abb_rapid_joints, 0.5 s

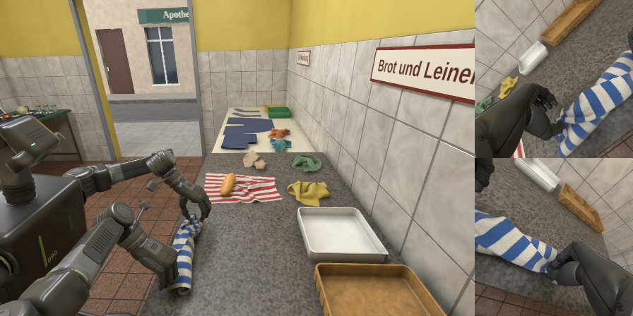R joints 119 32 -96 128 -111 95 -73, 440 -85 42, 0 0 -100, 98 -21 0, 0, tips 15 43 125, 22 51 126, 3 49 125, -13 47 122, -28 49 110. L joints 96 42 -65 120 65 -93 59, 492 119 83, 0 0 -100, -98 22 0, 35, tips 15 -22 124, 21 -72 125, 4 -72 125, -12 -72 122, -27 -75 109. Torso joints 171. Base. Camera 635 -550 604, 2 91 -41, 100 -3 -3
T_ROB_R: MoveAbsJ [118.8,31.7,-96.5,128.0,-110.9,94.7,-72.5], vmax, fine, tool0;
T_ROB_R: g_MoveTo 0.0;
T_ROB_R: Set_thumb [15.3,43.2,124.6];
T_ROB_R: Set_index [22.3,50.8,125.8];
T_ROB_R: Set_middle [2.9,48.7,125.4];
T_ROB_R: Set_ring [-12.5,46.5,121.8];
T_ROB_R: Set_little [-27.6,49.0,109.6];
T_ROB_L: MoveAbsJ [96.0,42.0,-64.9,120.0,64.9,-93.1,58.9], vmax, fine, tool0;
T_ROB_L: g_MoveTo 35.3;
T_ROB_L: Set_thumb [15.3,-21.6,124.4];
T_ROB_L: Set_index [21.1,-71.5,124.9];
T_ROB_L: Set_middle [3.7,-72.2,124.9];
T_ROB_L: Set_ring [-12.5,-72.0,121.9];
T_ROB_L: Set_little [-27.4,-74.8,109.0];
Set_torso [171.0];
Set_base [0.0,0.0,0.0];

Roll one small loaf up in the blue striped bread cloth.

T_ROB_R: MoveAbsJ [118.7,31.7,-96.5,128.0,-111.0,94.6,-72.6], vmax, fine, tool0;
T_ROB_R: Set_thumb [20.1,78.5,104.8];
T_ROB_R: Set_index [18.4,29.8,115.8];
T_ROB_R: Set_middle [5.3,38.2,119.4];
T_ROB_R: Set_little [-27.5,48.9,109.6];
T_ROB_L: MoveAbsJ [99.8,45.5,-63.5,116.9,67.9,-96.5,58.7], vmax, fine, tool0;
T_ROB_L: g_MoveTo 35.5;
T_ROB_L: Set_thumb [15.3,-21.0,124.4];
T_ROB_L: Set_index [21.1,-71.6,124.9];
T_ROB_L: Set_middle [3.7,-72.3,124.9];
T_ROB_L: Set_ring [-12.5,-72.1,121.9];
T_ROB_L: Set_little [-27.3,-74.9,108.9];
Set_base [-0.2,-0.1,0.0];
